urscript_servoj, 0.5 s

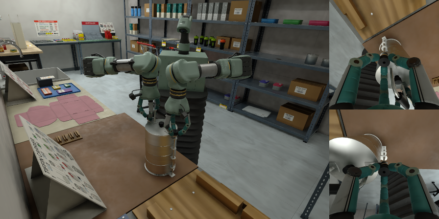R joints 100 35 -83 115 -119 121 23, 427 -137 1086, 0 0 -100, -96 -29 0, 23, tips 0 -19 147, 16 10 146, -18 10 147. L joints 107 6 -99 72 -106 107 -13, 543 -15 1087, 0 0 -100, 73 -68 0, 25, tips 0 19 147, 17 -10 147, -19 -11 147. Torso joints 398. Base. Camera 1208 -12 1499, -90 -7 -43, -9 100 4
servoj([1.7369, 0.6148, -1.4422, 2.0104, -2.0803, 2.1194, 0.3949]) # right
rq_move(213) # right
set_thumb([0.000, -0.019, 0.147]) # right
set_index([0.016, 0.010, 0.146]) # right
set_middle([-0.018, 0.010, 0.147]) # right
servoj([1.8636, 0.1034, -1.7277, 1.2579, -1.8558, 1.8742, -0.2195]) # left
rq_move(210) # left
set_thumb([0.000, 0.019, 0.147]) # left
set_index([0.017, -0.010, 0.147]) # left
set_middle([-0.019, -0.011, 0.147]) # left
set_torso([0.398])
set_base([0.000, 0.000, 0.0000])

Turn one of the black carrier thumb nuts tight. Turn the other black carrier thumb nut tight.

servoj([1.7181, 0.6132, -1.4170, 2.0105, -2.1041, 2.1476, 0.5827]) # right
rq_move(243) # right
set_thumb([0.000, -0.006, 0.140]) # right
set_index([0.002, 0.001, 0.138]) # right
set_middle([-0.001, 0.001, 0.138]) # right
servoj([1.8683, 0.1063, -1.7363, 1.2630, -1.8379, 1.8571, -0.4128]) # left
rq_move(244) # left
set_thumb([0.000, 0.008, 0.141]) # left
set_index([0.002, -0.001, 0.137]) # left
set_middle([-0.002, -0.001, 0.138]) # left
set_base([0.000, 0.000, -0.0003])
